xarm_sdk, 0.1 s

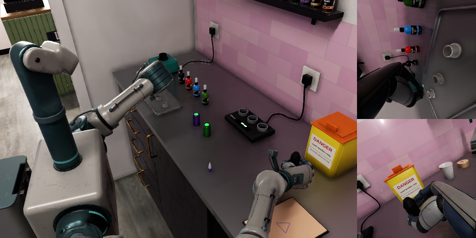R 726 37 80, 37 83 -42, 91 -41 0, 26, tips 16 24 122, 24 66 123, 6 65 123, -8 29 64, -17 31 57. L 374 752 62, -23 72 -65, -95 -31 0, 0, tips 17 -38 122, 16 -60 122, 7 -33 70, -8 -29 64, -17 -31 57. Camera 218 -593 798, 16 80 -58, 97 -23 -6
right.set_servo_cartesian([725.6, 37.3, 79.9, -179.5, -65.3, 65.6])
right.set_gripper_position(239)
right.move_thumb(15.6, 24.2, 121.9)
right.move_index(24.1, 65.7, 122.8)
right.move_middle(6.4, 64.9, 122.7)
right.move_ring(-7.8, 28.6, 63.9)
right.move_little(-17.3, 31.2, 56.5)
left.set_servo_cartesian([374.2, 752.2, 62.3, -179.8, 49.6, -71.8])
left.set_gripper_position(0)
left.move_thumb(16.9, -38.1, 122.1)
left.move_index(16.0, -60.3, 121.7)
left.move_middle(7.3, -32.9, 70.2)
left.move_ring(-7.7, -28.7, 63.8)
left.move_little(-17.2, -30.6, 57.0)

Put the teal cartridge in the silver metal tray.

right.set_servo_cartesian([724.9, 37.0, 80.0, -179.6, -65.4, 65.7])
right.set_gripper_position(106)
right.move_thumb(16.5, 43.2, 115.9)
right.move_index(22.4, 57.5, 121.1)
right.move_middle(5.9, 56.1, 119.6)
right.move_ring(-8.2, 28.6, 63.2)
right.move_little(-16.7, 31.3, 57.4)
left.set_servo_cartesian([372.9, 752.7, 58.6, -179.7, 50.0, -71.6])
left.move_thumb(16.9, -44.1, 120.1)
left.move_index(17.0, -55.3, 120.7)
left.move_middle(7.3, -33.0, 69.8)
left.move_ring(-8.1, -28.7, 62.7)
left.move_little(-16.4, -30.8, 57.5)
